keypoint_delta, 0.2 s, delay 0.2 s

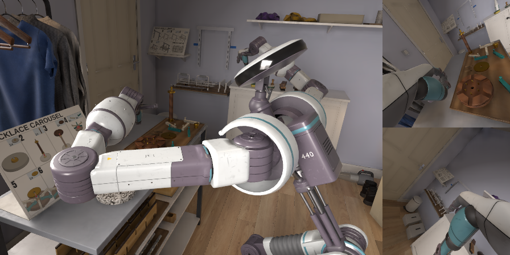R 368 309 1948, 6 90 43, -34 -38 86, 83, tips 21 -14 152, 22 125 154, 8 54 93. L -252 508 1219, -6 98 20, 28 21 -94, 0, tips 45 -96 117, 40 -136 149, 7 -49 81. Base. Camera 1469, 1 37 93, 100 -4 0

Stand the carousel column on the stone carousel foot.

R498516506494497444490542446t500500500i500504498m500500500 L500500500t500500500i500500500m500500500 B500500500
